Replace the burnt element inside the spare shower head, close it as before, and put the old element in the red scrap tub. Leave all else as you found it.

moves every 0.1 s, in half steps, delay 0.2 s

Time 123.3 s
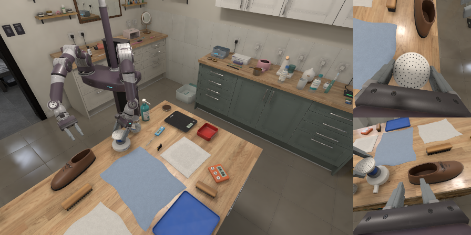C540 R360702436560565452438500422041e322625522 L413712451460581457427500568086e426605511

hold
L498496506503500499500
L498492506
hold
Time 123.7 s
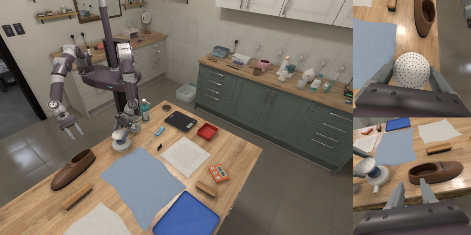C540 R360702437560565452438500422041e322625522 L413712451460581457427500568086e426605511

L497490503
L499492504
hold
hold
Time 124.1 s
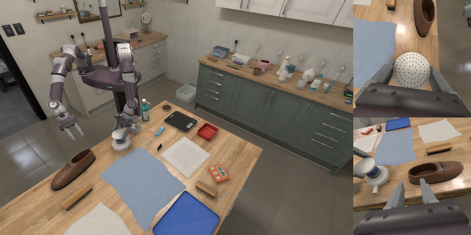C540 R360702436560565452438500422041e322625522 L413711452461582458427499568086e426604511

hold
L499498504
hold
hold
hold
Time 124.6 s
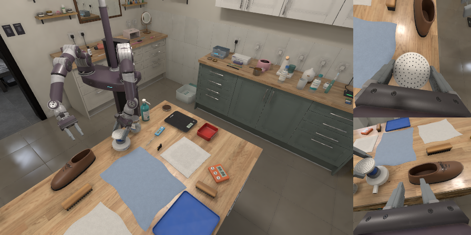C540 R360702436560565452438500422041e322625522 L413712452460582458427499568086e426604511

L499494502500500500510
hold
hold
L501492509
